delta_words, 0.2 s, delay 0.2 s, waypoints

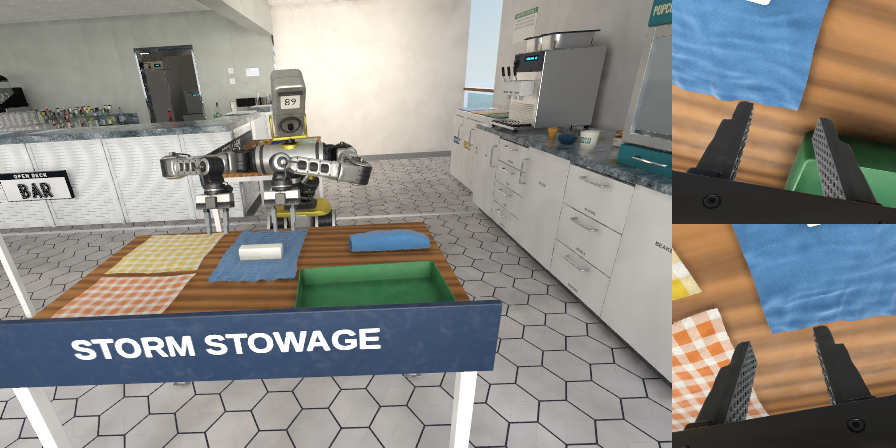R -412 435 1071, 0 97 -26, 100 0 -1, 45. L -193 435 1068, 0 97 -26, 100 0 -1, 47. Base. Camera 1377, -2 38 93, 100 6 0

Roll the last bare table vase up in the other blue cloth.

R right 5 down 36 near 30 ccw 1 L left 1 down 36 near 30 tipaway 0
